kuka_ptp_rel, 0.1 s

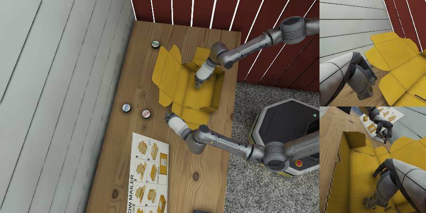R joints 62 -2 -58 40 69 -45 -26, 711 153 17, 0 0 -100, 38 93 0, 46, tips 12 8 133, 16 93 135, 7 47 80, -11 43 71. L joints 26 33 0 66 85 -34 -38, 781 411 77, 50 -42 -76, -82 6 -57, 0, tips 22 -47 87, 19 -51 134, 7 -47 80, -11 -44 71. Torso joints 781. Base. Camera 570 771 1388, 21 -27 -94, -89 -44 -7

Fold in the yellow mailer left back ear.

R: GRIP(46.5)
L: PTP_REL {A1 2.22, A2 -1.52, A3 2.04, A4 -5.99, A5 3.40, A6 -0.56, A7 -7.04}
